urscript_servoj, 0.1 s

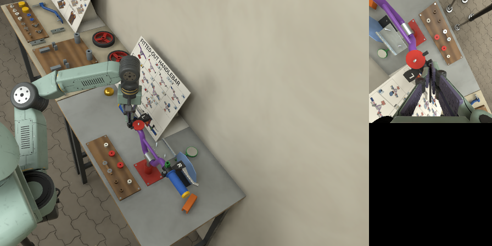R joints -75 113 67 97 64 109 92, 646 166 253, 0 0 -100, -85 53 0, 4. Torso joints 598. Base. Camera 250 -551 1263, 44 45 -78, 82 -56 14
servoj([-1.3162, 1.9672, 1.1618, 1.6844, 1.1092, 1.8968, 1.5990])
rq_move(246)
set_torso([0.598])
set_base([0.000, 0.000, 0.0000])

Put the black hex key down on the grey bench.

servoj([-1.3153, 1.9705, 1.1590, 1.6796, 1.1069, 1.9000, 1.6000])
rq_move(255)
set_base([0.000, 0.000, 0.0001])
